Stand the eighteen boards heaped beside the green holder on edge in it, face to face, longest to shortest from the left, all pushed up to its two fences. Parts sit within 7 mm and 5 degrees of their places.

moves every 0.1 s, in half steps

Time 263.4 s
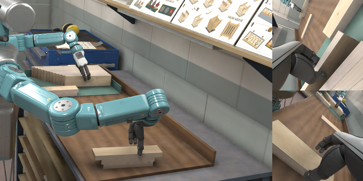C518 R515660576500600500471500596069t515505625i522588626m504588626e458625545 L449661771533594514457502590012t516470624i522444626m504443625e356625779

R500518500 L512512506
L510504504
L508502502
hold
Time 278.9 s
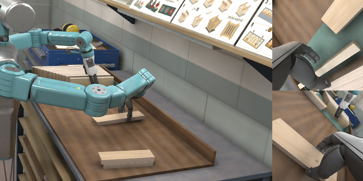C518 R503668674500600501453499588051t515513625i521580625m504580625e477628597 L454660768495571570448438559061t515491625i521415626m504415625e380615774

R471426525518496513500 L498512502526490511500
R459430537525494517500 L496510504518494509500
R450438540529492519500 L494508506
R448444542531492521500 L494506510
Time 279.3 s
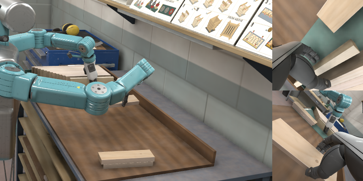C518 R495653681489598517451479584051t515513625i520579625m504580625e477627597 L453662769488560579449428547062t515492625i521415626m504415625e385615772

R448448544531492523500e498516506 L493504518
R448450546531492523500e498516510 L495502526
R448450546531492521500 L495500528
R450452544531494521500 L495500526
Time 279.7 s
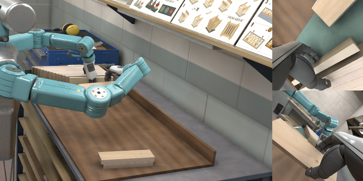C518 R483642692472588538451453574051t515513625i520579625m504579625e476631600 L452662774488561579449428547062t515492625i521415626m505414625e382616773

R459460535525496517500 L495500524
R471472525520496513500 L497500518m499500500e490494504
R485484513 L498500510
hold
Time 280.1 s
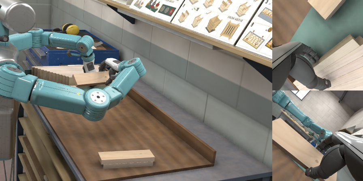C518 R476635698463579549454439565051t515513625i520579625m504579625e475634602 L451662778488561579449428548062t515492625i521414626m504414625e380615774

hold
Lm500501500
Lm501501500
hold
hold
L498502502i500501500
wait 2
R490492508506498504500t502540488i500474494 L497484484496498498500t500499500i500500499m500500501
R479482517512496508500 L493466468492500494500t500493500i500499500m499500500
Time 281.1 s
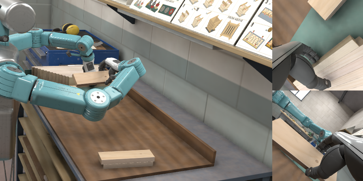C518 R476634698462578550455437564051t515513625i521579625m504579625e475635603 L451661776488562578449429548062t515492625i521415625m504415625e380615774

R467468529519494515500 L487456462484502487500t500490500i500499500
R459460537525494517500 L479456465477502483500t500501500i500502501m500501500
R463466535523496515500 L471458469471502479500t500498500i500507500m500504500
R473476523516498511500 L467460471469502477500i500502500m500502500
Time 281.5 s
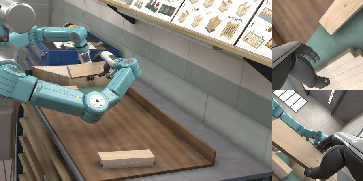C518 R468627705452565559460424551051t514513624i521579625m504580625e473640608 L447652768497574567442444559056t515487625i521417626m504416625e372613777

R488488510508498506500 L467460471469502479500i500504500m500505500
L467462469469502479500t500497500i500505500m500505500
R500500500 L469462467469502479500t500496500i500505500m500505500
L473462463469504477500i500505500m500505500
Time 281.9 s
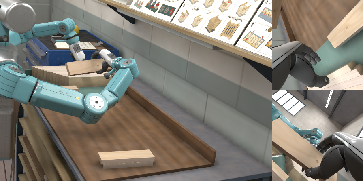C518 R466625707450561561461421548051t514513624i521579625m504580625e473641609 L441645761511586549436469570047t516483625i521422626m504421625e358614779

L479462459469504477500t500497499m500502499
L486462453469502479500t500491498i500507499m500504499
L494460446469502479500t500499500i500502500m500501500
L502460440469502479500t500494499i500505499m500503500e476496499
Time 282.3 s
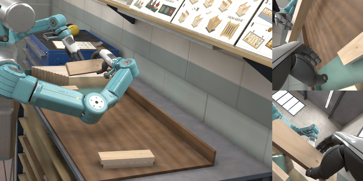C518 R466625707450561561461421548051t514513624i521579625m504580625e473641609 L438636750527592528434496575035t516477624i521428625m504425625e349615780

L508458434469504477500t499504501i500498501m500500501e482496499
L513458428467504477500i500498500
Rt505540488m500485497 L519458425467504477500
L523458421469502477500t500502500
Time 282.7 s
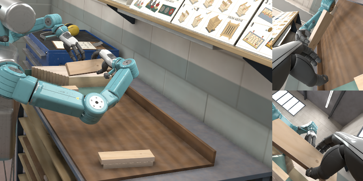C518 R466625707450561561461421548051t514513624i521579625m504580625e473641609 L441627734543590506438525574039t515480625i521426625m504425626e347614779

L525458419469502477500
L525458417469504479500
L523460423471504479500
L519464429473504479500e526500499
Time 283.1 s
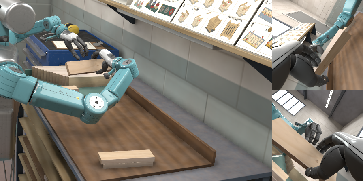C518 R466625707450561561461421548051t515513624i521579625m504580625e473641609 L447618716556581486445550567040t515481624i521426625m504425626e353615780

L512472446479502483500e518496499
L507482466486500489500
L505492484
L502498496498502498500
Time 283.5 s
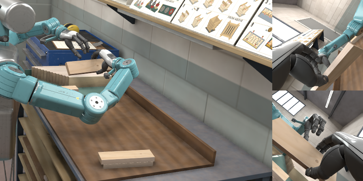C518 R466625707450561561461421548051t515513624i521579625m504580625e473641609 L449613708563575477450561561040t515481624i521426625m504425626e356614779

L500500500
hold
hold
L504508496t500494500i500504500m500506500
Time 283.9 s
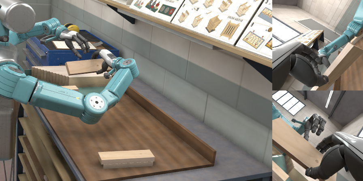C518 R466625707450561561461421548051t515513624i521579625m504580625e473641609 L449613707563574477451561561040t515481624i521426625m504425626e356614779

L508518488
L515534479i500504500m500506500
L521544473t500496500i500504500m500506500
L517538477500502498500t500496500i500504500m500506500
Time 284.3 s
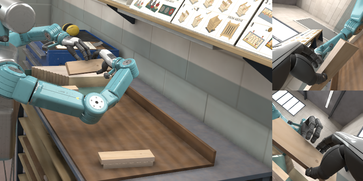C518 R466625707450561561461421548051t515513624i521579625m504580625e473641609 L453621703563574476451561562027t515474624i521432625m504434626e361617779

L511526484t500496500i500504500m500506500
L504512492t500495500i500504500m500506500
Lt500495500i500504500m500506500
Lt500496500i500504500m500506499
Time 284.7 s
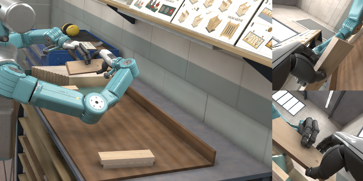C518 R466625707450561561461421548051t515513624i521579625m504580626e473641609 L454623701563574476451562562016t515470625i521436625m504440626e363619779

Lt500500499i500505500m500501499
Lt500500499i500505500
Li500505500
Li500505500
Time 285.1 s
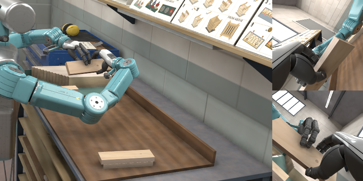C518 R466625707450561561461421548051t516513624i521579625m504580626e473641609 L454623701563574476451562562015t515471624i521441626m504440625e363619779

Lt500495499i500502499m500502499
Lt501488498i500505498m500504499
Rt501521497i500487498m500492499 Lt502482495i499508496m500505498
Rt499500500i500499500m500499500 Li499510496
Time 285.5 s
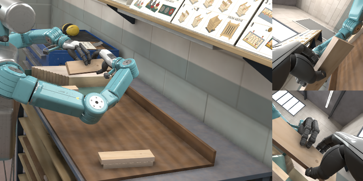C518 R466625707450561561461421548052t516512624i521579625m504580626e473641609 L454623701563574476451562562012t515468624i521441625m504441625e363619779

R502498498t500499500i500501500m500501500 Lt501483495i499511496m501507498
Rt500499500i500502500m500502500
R508492492t500499500i500502500m500502500e504488492 L500500500
R517482485t500499500i500503500m500503500 Lm500507497
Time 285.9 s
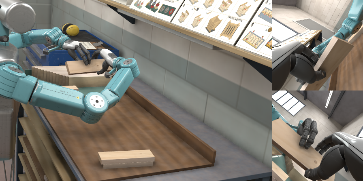C518 R467624706450561561462421548057t516509624i521582625m504582626e473640609 L454623702563574476452562562012t515469624i520442625m504442626e363619779

R525474477t500493500i500508500m500508500 L500500502
R527472475 L500502506502500502500
R521476479t500496500i500504500m501504500 L501508522506502504500
Rt499500500 L502518544512504506500
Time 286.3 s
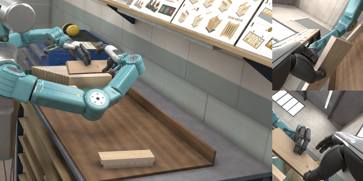C518 R472619701450561561461421548070t515504625i521589626m504589626e474636607 L454625705561576478451559564012t515469624i520442625m504442625e362618779

R498502502496500498500t500501500 L501528570518506511500
R486510511492502496500t500501500 L501536590523510515500
R467520523486504491500t500501500 L500540600527512517500
R449532536479506485500 L500542600527512517500
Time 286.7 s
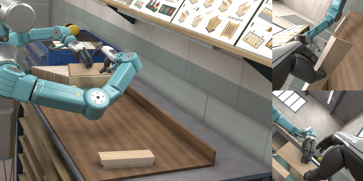C518 R467622704454568557459427555069t515505624i521589626m504589626e474635607 L454633724552585488450541576012t515469624i520442625m504442625e357618779

R436542548473508481500e504474508 L500542600527512517500
R430546551471510481500e503464516 L500542602527510517500
R428548551469510481500 L502542602529510517500
R426548551469510481500 L502542600529510519500
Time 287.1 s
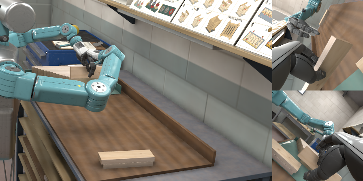C518 R453633715469585542454448572069t515505625i521589626m504589626e475629611 L454642747540592501453519586012t515469624i520442625m504442625e357619779

R426548553469510479500 L501546594527510517500
R428550553469510479500 L501552584523508515500e518498499
R426550553469510479500e475438571 L502556562520506511500
R426550553469510481500 L501556536512504506500
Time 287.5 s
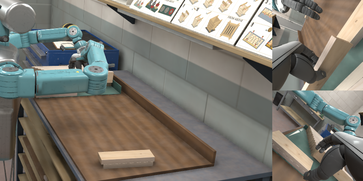C518 R438644725485596522454473584069t515505625i521589626m504589626e472618624 L454653763532594513458502591012t515469624i520442625m504442625e361620779

R428546551469510481500 L499544514
R430548549469510481500 L500522506
R442540542475508483500 L500504500502498500500
R461528529484506487500
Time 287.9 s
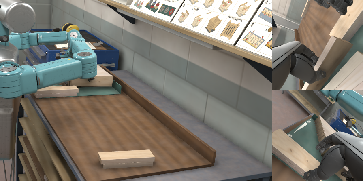C518 R425653734498600502457497590069t515505625i521589626m504589626e460609642 L453658764531594514457500590012t515469624i520442625m504442625e362621779

R479514517492504492500
R492506508
R498500502500500500500
hold
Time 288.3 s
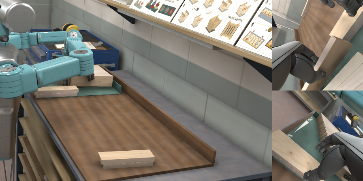C518 R424655736500600500458500591069t515505625i521589626m504589626e456608646 L454658764531594515457500590012t515469624i520442625m504442625e361621779

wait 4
L502498500
hold
hold
hold
